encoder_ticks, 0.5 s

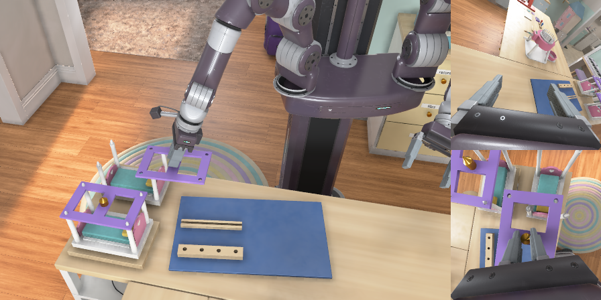R joints 56 19 28 104 -44 14 -108, 277 -559 200, 5 -37 -93, -100 -7 -2, 21. L joints -2 -5 49 119 -44 -45 -144, 449 69 268, 67 -52 -53, -41 -85 33, 94. Torso joints 727. Base. Camera 1100 -484 1007, -72 6 -69, 8 100 0
2683,2264,2364,3228,1548,2203,818,21,2024,1995,2605,3402,1545,1534,406,94,727,0,0,2048

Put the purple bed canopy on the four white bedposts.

2848,2448,2167,3156,1809,2237,421,0,2025,1995,2605,3402,1545,1534,406,94,727,0,0,2048
